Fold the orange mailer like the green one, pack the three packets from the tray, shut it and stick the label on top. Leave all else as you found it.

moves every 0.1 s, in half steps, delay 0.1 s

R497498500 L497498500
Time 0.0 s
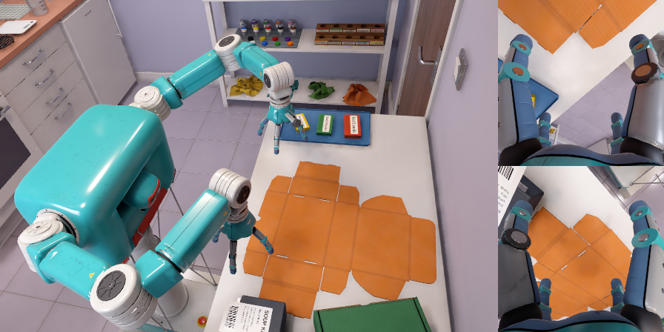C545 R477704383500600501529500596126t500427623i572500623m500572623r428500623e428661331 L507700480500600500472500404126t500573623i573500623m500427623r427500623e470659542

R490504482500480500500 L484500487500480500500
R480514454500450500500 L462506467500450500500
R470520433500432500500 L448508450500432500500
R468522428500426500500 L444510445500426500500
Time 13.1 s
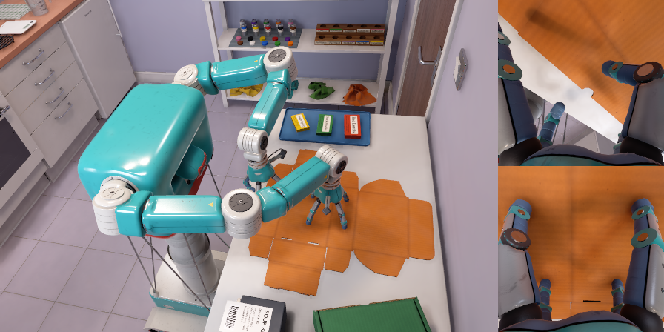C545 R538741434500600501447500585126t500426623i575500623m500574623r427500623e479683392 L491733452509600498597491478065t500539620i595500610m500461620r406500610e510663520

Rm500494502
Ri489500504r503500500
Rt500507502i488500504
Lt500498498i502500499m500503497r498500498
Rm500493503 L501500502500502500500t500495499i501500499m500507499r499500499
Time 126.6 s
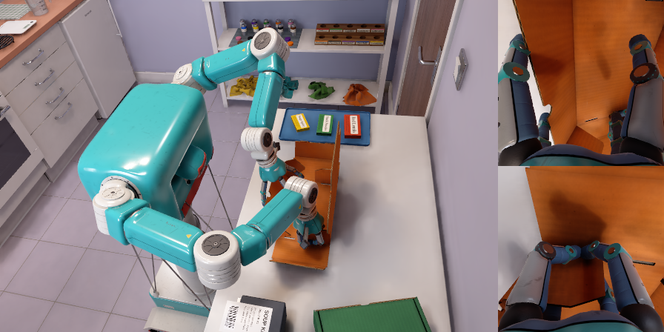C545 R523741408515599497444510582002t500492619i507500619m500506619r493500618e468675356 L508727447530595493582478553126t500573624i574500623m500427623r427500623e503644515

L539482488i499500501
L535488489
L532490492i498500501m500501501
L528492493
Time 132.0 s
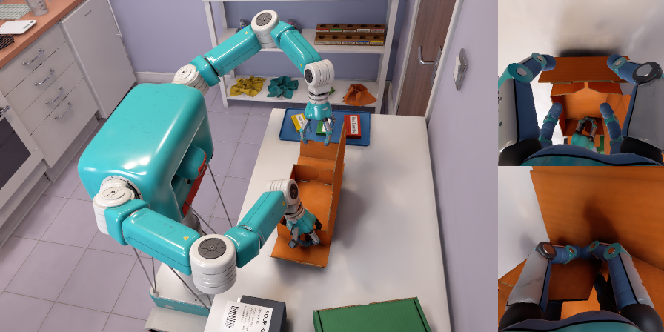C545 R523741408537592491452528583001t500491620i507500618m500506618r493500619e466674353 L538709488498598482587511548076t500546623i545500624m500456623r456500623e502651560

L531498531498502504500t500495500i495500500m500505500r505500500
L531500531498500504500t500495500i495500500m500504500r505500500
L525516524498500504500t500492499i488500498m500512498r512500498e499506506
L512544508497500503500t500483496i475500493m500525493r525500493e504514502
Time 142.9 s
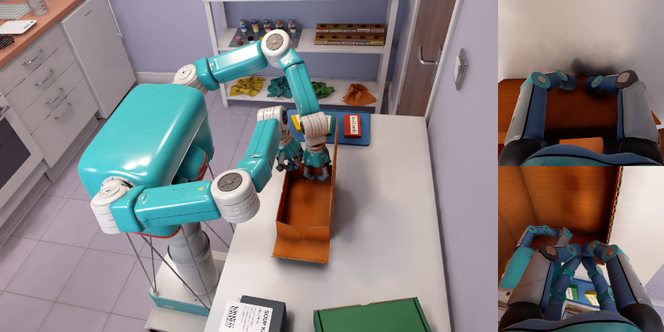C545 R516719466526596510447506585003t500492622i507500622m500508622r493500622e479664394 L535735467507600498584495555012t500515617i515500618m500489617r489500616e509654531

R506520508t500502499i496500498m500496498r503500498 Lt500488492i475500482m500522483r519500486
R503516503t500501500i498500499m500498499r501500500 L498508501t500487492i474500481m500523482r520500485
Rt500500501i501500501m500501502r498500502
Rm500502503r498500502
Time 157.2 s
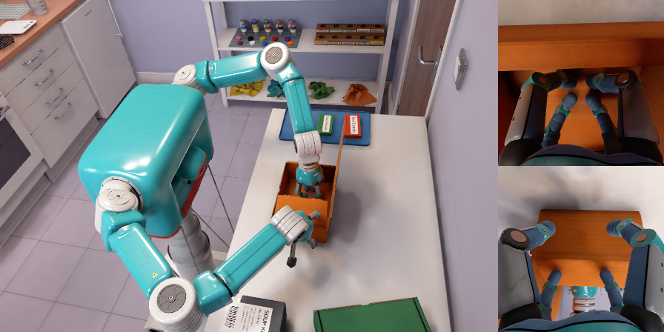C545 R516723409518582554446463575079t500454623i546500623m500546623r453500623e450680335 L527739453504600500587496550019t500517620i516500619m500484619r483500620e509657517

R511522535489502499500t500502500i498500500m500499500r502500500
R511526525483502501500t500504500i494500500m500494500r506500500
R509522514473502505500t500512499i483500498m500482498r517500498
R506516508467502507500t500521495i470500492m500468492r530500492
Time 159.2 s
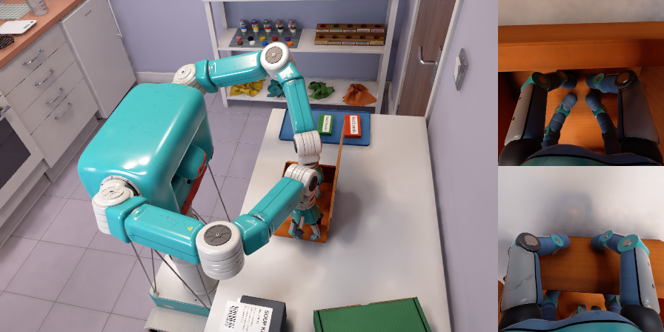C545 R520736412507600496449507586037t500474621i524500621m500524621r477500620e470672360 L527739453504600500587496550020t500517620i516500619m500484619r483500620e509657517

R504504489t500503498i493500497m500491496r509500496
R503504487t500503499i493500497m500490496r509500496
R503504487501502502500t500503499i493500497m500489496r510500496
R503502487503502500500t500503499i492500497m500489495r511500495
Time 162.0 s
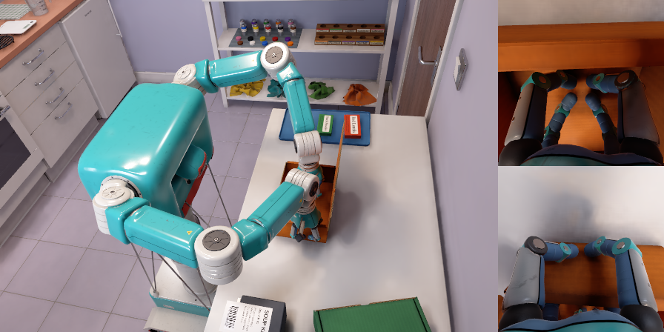C545 R520737410507600498449505586014t500487616i514500617m500514618r486500618e469673358 L527739453504600500587496550020t500517620i516500619m500484619r483500620e509657517

R502498496e499494498 L497472503t500503503i505500503m500495503r497500503
R500500500m500478483e500496500 L488454489496500498500t500495499i496500499m500504499r506500499
R497502505m500479484e501498504 L475446476491500495500t500486494i483500492m500517492r518500492
L470448470489498493500t500499501i500500501m500500501r500500501
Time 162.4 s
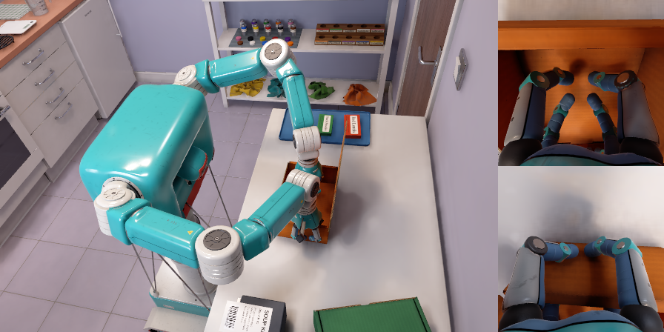C545 R520737410507600498450505586013t500487616i514500616m500513617r488500617e469672358 L525732451505600497586497550018t500516620i515500620m500485620r485500620e507652518

Ri479500486 L470452470489498493500t500498500i496500499m500503499r504500499
L470460470489500496500t500491496i487500493m500513494r513500493
L470456468489500496500t500499502i501500503m500499503r499500503
L468462462491500495500t500501503i503500504r496500504
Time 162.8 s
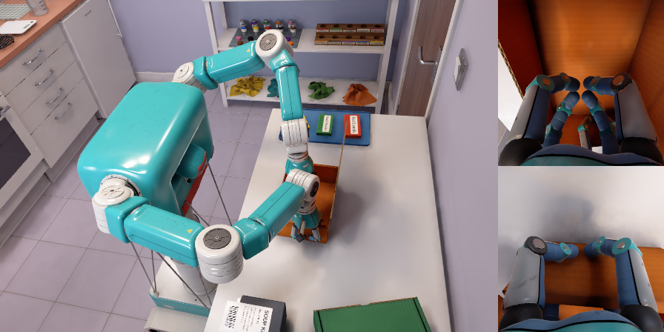C545 R520737410507600498450505586013t500487616i514500616m500513617r488500617e469672358 L519722444509599489586497551004t500510619i507500617m500492618r493500618e505645517

L467470454492500494500t500505503i505500504m500495504r495500504
L466480447492500494500t500490495i487500493m500514493r514500493
L465488443492500494500t500496501i497500501m500503501r503500501
L463492440494500492500t500498502i500500502m500501502r500500502
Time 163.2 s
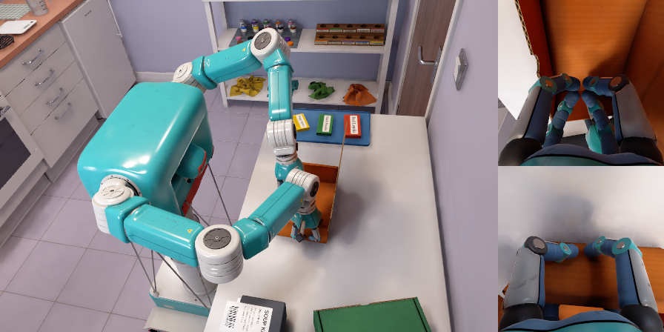C545 R520737410507600498450505586013t500487616i514500616m500513617r488500617e469672358 L512718432514598484586496551003t500509621i507500620m500492620r493500620e502642510

L463492440494500492500t500502501i501500501m500500501r499500501
L463492437495500494500t500494496i491500495m500510495r510500495
L464494441495500494500t500496498i496500498m500506497r505500498
L478496464t500486493i482500489m500519488r519500488
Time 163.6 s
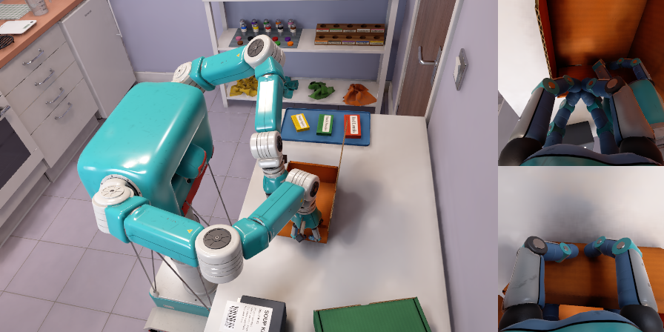C545 R520737410507600498450505586013t500487616i514500616m500513617r488500617e469672358 L504717419519596480586494551002t500508621i507500621m500492621r493500621e497642498

Lt500491496i489500494m500512493r511500493
Lt500499500i499500500m500502499r501500499
hold
L499500498t500502501i503500502m500498501r498500501
R500506500 L502506493500502500500t500498499i499500499m500503499r502500499
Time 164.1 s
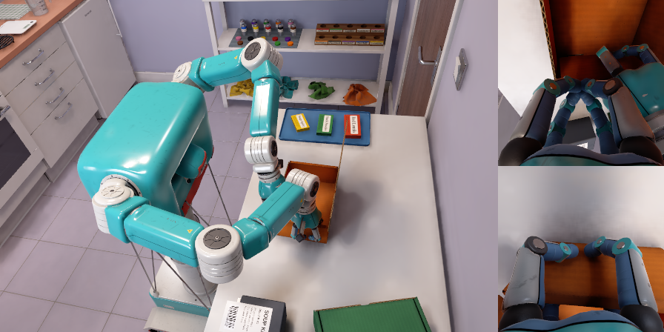C545 R520737410507600498450505586013t500487616i514500616m500513617r488500617e469672358 L503717417519596479585494551003t500508622i507500621m500492622r493500621e496642497

R502510499 L507514489500504500500i498500499r503500499
L506516492t500494496i492500495m500509495r509500495
L505512496t500491495i489500493m500513492r512500493
L503510497t500498499i498500499m500503498r502500499
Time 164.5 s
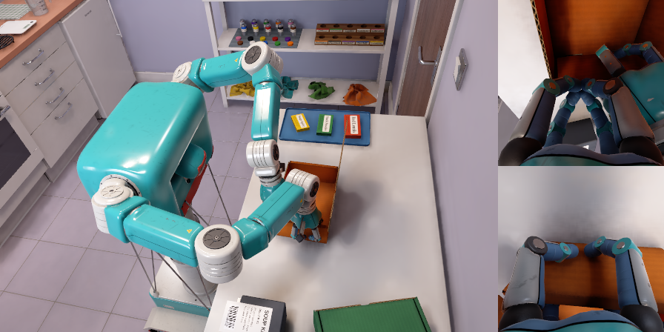C545 R520737410507600498449505586013t500487616i514500616m500513617r488500617e469672358 L504719416519596479586494550002t500508622i507500621m500492622r493500621e496645495

L503512500500500500500t500499500i499500500m500502499
hold
L503512500
hold
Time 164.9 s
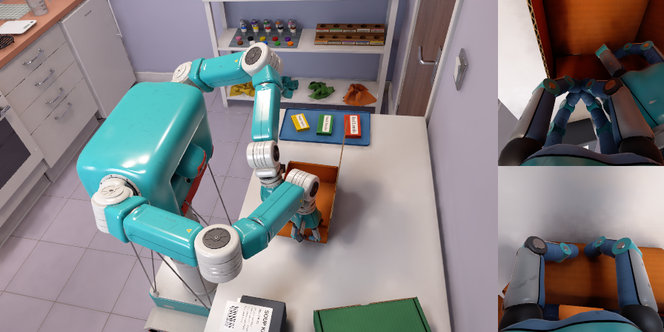C545 R520738410507600498449505586013t500487616i514500616m500513617r488500617e469672358 L504720415519596478586494550003t500508622i507500621m500492621r493500622e497645495

hold
R502512499t500503498i485500492m500485490r515500490
Rt500497501i493500497m500493496r508500495
Rt500494503i498500500m500498499r503500499
Rt500492503i502500501m500502500r499500500
R502510499t500492504i504500503m500505502r496500502
Rt500494503i506500503m500507503r494500503
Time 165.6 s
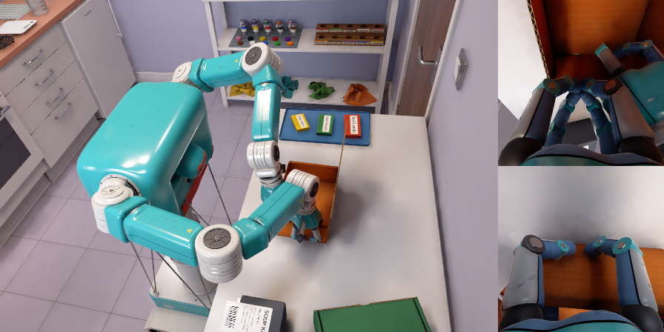C545 R520739410507600498449505586020t500480619i515500617m500513616r488500617e469673358 L504720415519596478586494550003t500508622i507500621m500492621r493500622e497645495

Rt500504500i498500501m500498501r502500501
Rt500505500m500497501r503500501
Ri497500500 L501514502
Rt500502500i497500500m500497500r503500500 L501524502
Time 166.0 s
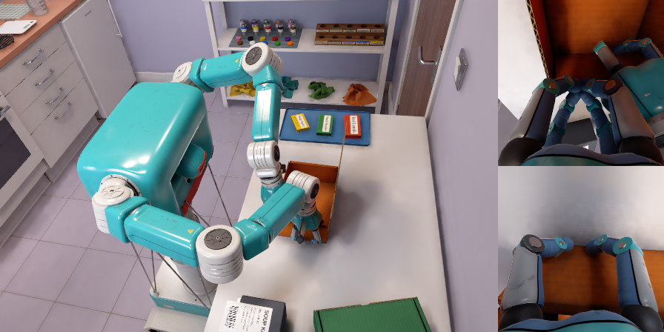C545 R520739410507600498450505586022t500480620i517500619m500515619r486500619e469673358 L504720415519596478586494550003t500508622i507500621m500492621r493500622e497645495

Rt500502500i497500500m500497500r504500499 L501532502
Rr503500499 L503532503m500503500
Rt500502500r503500499
Rt500502500i497500499m500497499r504500499 L502498499500500500500
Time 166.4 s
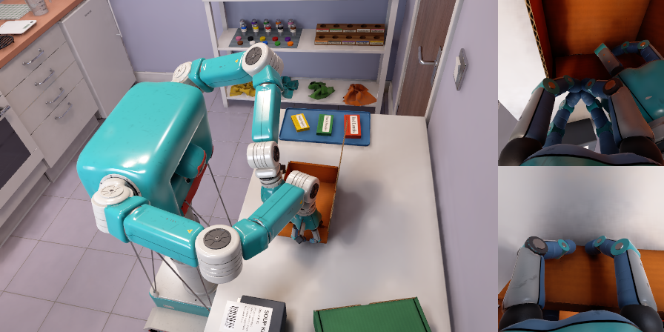C545 R520739410507600498450505586017t500483620i515500620m500513620r487500620e469673358 L504720415519596477586494550003t500508622i508500621m500492620r493500622e497645495

Ri496500499
Rm500496499
hold
Rt500502500m500497499
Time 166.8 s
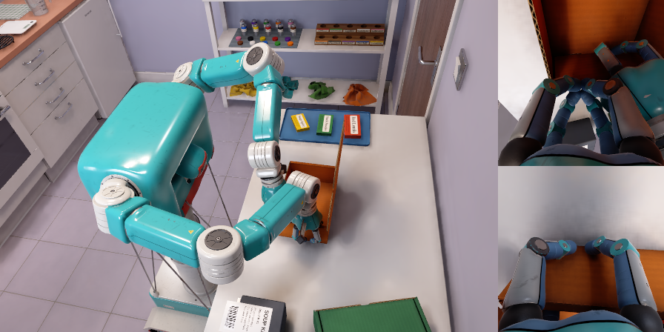C545 R521739410507600498450505586016t500483621i515500620m500513620r488500620e469673358 L505720415519595477586494550003t500508622i508500622m500492622r493500622e497645495

Rt500509496i486500493m500487493r514500492 L498510501
Rt500519488i473500481m500474481r526500480 L498524504503500500500
R498498501t500524483i467500472m500468472r532500471 L499530506
Rr532500471 L499532508
hold
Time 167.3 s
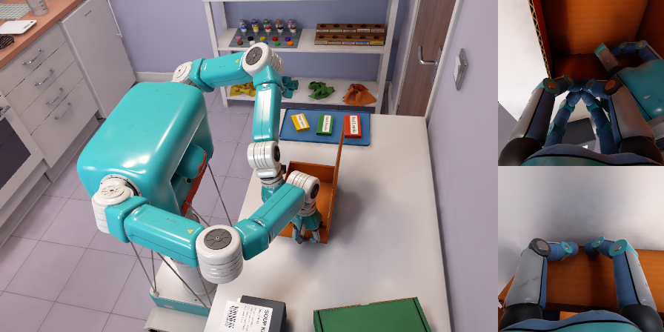C545 R521739410507600498450505586011t500487620i514500620m500511620r489500620e469673358 L505720415520595477586494550003t500508622i508500621m500492621r493500622e497645496

hold
L500532503
Rt500521484i468500473r531500472 L500534500
Rt500514491i476500483m500477483r523500483 L499534498
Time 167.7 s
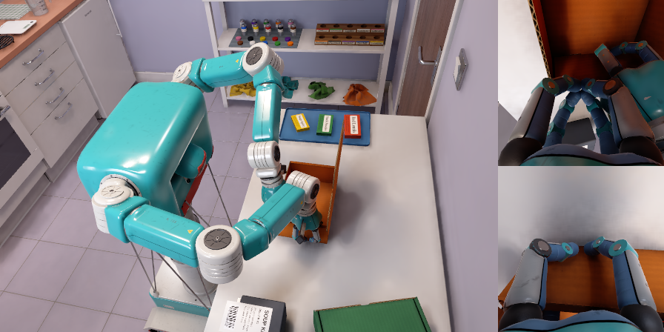C545 R521739410507600498450505586011t500487620i514500620m500511620r489500620e469673358 L505720415520595477586494550003t500508622i508500621m500492620r493500622e497645495

Rt500499499i495500497m500497497r503500497
Rt500488503i511500503m500514503r486500503 L498534501
R498498501t500486504i514500504m500517504r483500504
Rt500486504i516500504m500519504r481500504
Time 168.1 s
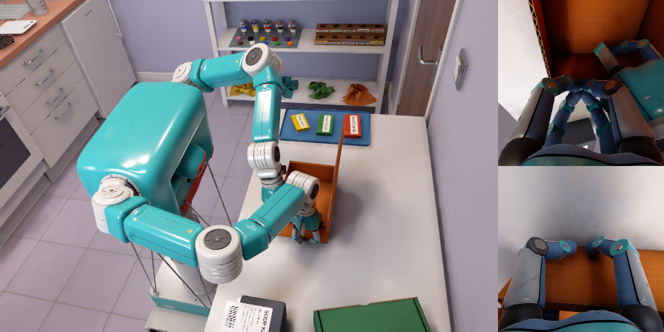C545 R520739410507600498450505586022t500481621i517500621m500516620r484500621e469673358 L505720415520595477586494550003t500508622i508500621m500492620r493500622e497645495

Rt500494502i509500502m500509502r490500502
Rt500499500i503500500m500502500r497500500
Ri499500500r501500500
hold
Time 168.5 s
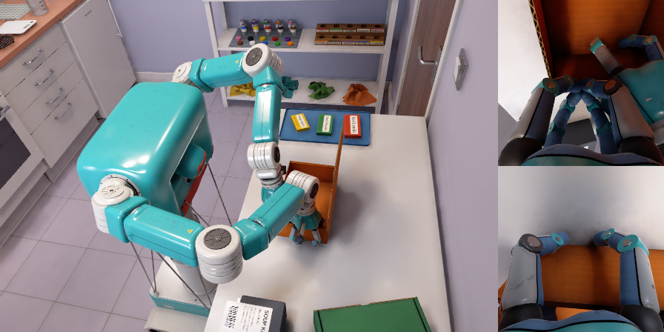C545 R520739410507600498450505586043t500472624i528500623m500528623r472500623e469673358 L505721415520595477586494550001t500508622i507500620m500494619r492500622e497646495

Ri499500500
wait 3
Li499500501m500500502
R502500496
hold
hold
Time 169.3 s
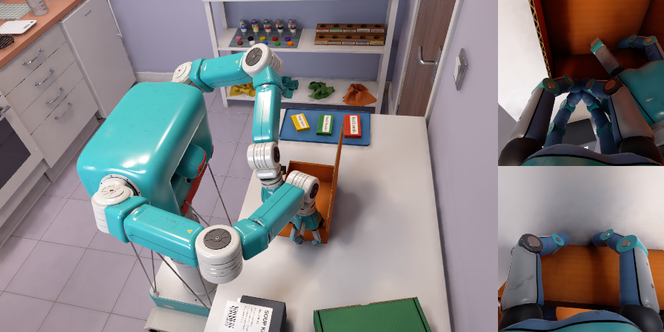C545 R520739410507600498450505586042t500472623i527500624m500527623r473500623e469673358 L505721415520595477586494550001t500508622i507500620m500494619r492500622e497646495

hold
R502456499
R502412499 Li500500501
R500392500 L500524503m500499502
R493398495t500499500i501500500m500501500r499500500 L500514503
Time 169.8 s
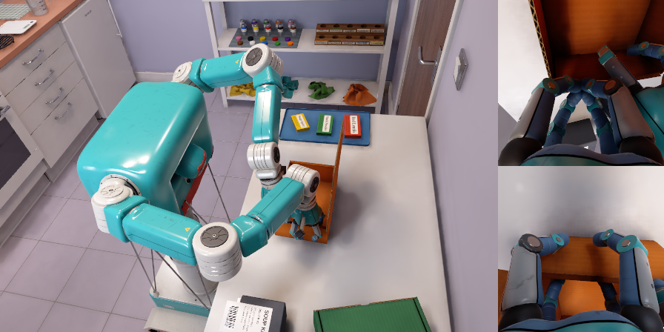C545 R520730410507600498450505586042t500472623i527500624m500527623r473500623e469669358 L505721415520595477586494550001t500508622i507500620m500494619r492500622e497646495

R467428473501500504500e473458471 L504488507504502502500t500496498i496500499m500503500r507500497
R438458445501500504500t500498500i502500500m500505501r498500500e452470439 L505462519504504502500t500492495i491500495m500508496r512500493
R423476429502500506500t500499500e438480426 L512452542503506500500t500494497i493500496m500506497r509500495
R418478427502500506500t500498500i502500500m500503500r498500500e430486426 L523462572504510499500t500501499i501500500m500498500r500500499
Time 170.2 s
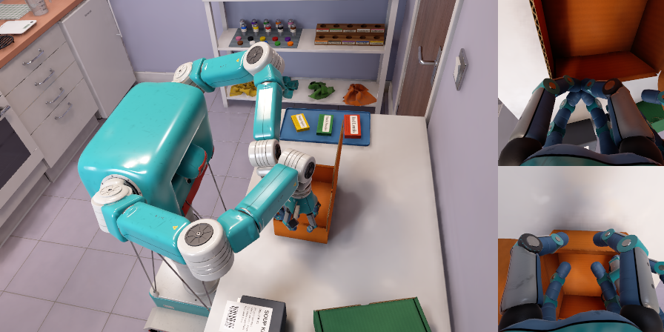C545 R513713403506600500451503587047t500471623i529500624m500531623r471500623e460658349 L504716417518596478588494547000t500507622i507500621m500493620r493500622e497642498

R408486412498496510500 L558478613506504498500t500505501i507500502m500493502r495500501
R496500495500494500500m500490500 L495502488495498504500t500504501i505500502m500494502r500500501
Rm500485500 Li503500502m500496502
Rm500496500 Lt500500501m500499502
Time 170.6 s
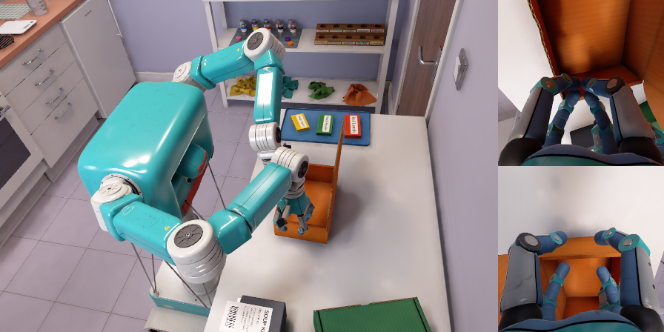C545 R509712401502600496456504590044t500469623i530500624m500526623r470500623e459658347 L505715421520596482590489541009t500511622i512500622m500488622r493500621e497642499

Rm500505501 Lr495500502
R508498525500500500500m500510501 Li499500500r493500503
R495502494500500503500t500502500i499500500r501500500 L504492507503504497500m500501500r492500503
R480498457498496507500m500511501 L517490546505508496500i498500500m500502500r492500503
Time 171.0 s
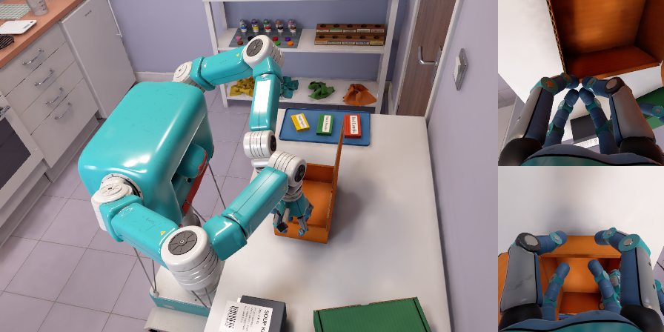C545 R510711401505600502454501589040t500469623i530500624m500523623r470500623e458658346 L501715419517596478591494541009t500511623i512500623m500488624r494500622e497641500

R461494441496494508500t500500499i500500499m500510501r500500499 L532490585506512498500t500503500i502500500m500498500r490500502
R437492446498496507500t500499500m500502500r499500500 L534492597506514501500r496500500
R431496458i501500500m500499500r499500500 L532492591506514501500t500505500i505500500m500495500r496500499
R452496477 L532492591506514501500t500504500r499500499e511492585
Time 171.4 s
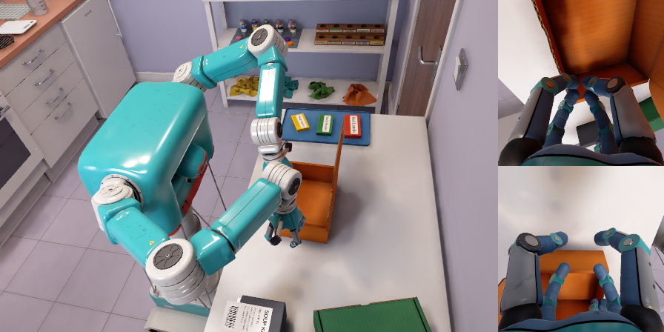C545 R500710389500600500451500587050t500470623i530500623m500533624r470500623e448658337 L508713436516596479594491532013t500513623i513500623m500487623r485500624e502639518

R478496492 L534492594506514501500t500506500i506500500m500494500r496500500
R493498501 L534492594504512499500t500504500r497500500
L533494592506512498500t500505500i506500500m500494500r494500500
L533494592504514499500r496500500
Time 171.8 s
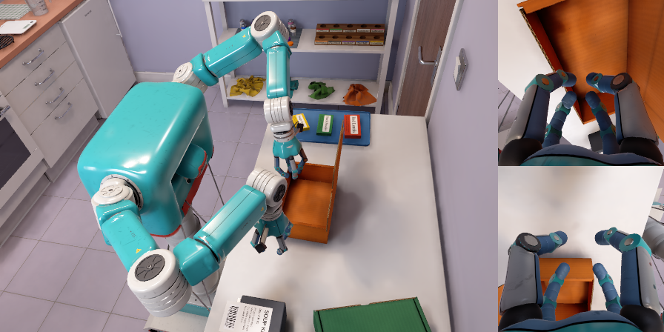C545 R496710387500600500451500587048t500470623i531500623m500531623r470500623e446657335 L515712456515597481597489522024t500519623i518500623m500482623r482500623e503639537

L533492592506514501500t500506500i506500500m500494500r494500500
L533492592506514501500t500504500
L534494584504514499500t500506500i506500500m500494500r494500500
L533496574504516499500
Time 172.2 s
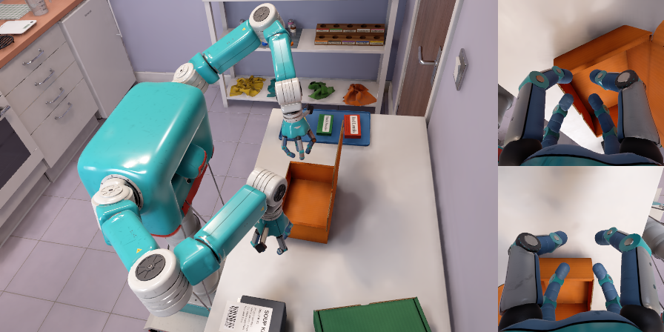C545 R496710387500600500451500587048t500470623i531500623m500531623r470500623e446657335 L523711476513598483599489512035t500524623i524500623m500476623r476500623e500641555

L534498563507518499500t500506500i506500500m500494500r494500500
L535500549507520499500t500504500e492506525
L536500537506520501500t500505500i506500500m500494500r494500500
L537500535504520499500
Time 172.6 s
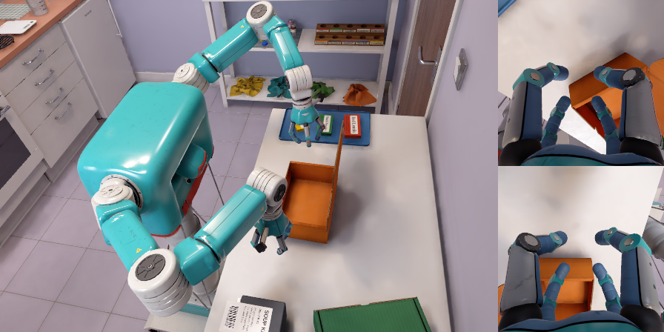C545 R496710387500600500451500587048t500470623i531500623m500531623r470500623e446657335 L529711488511598486599488499045t500530623i529500623m500471623r471500623e498643562

L535502533506522498500t500505500i506500500m500494500r494500500
L535504533507522499500t500504500
L535502533506522501500t500506500i506500500m500494500r494500500
L537502535506522501500
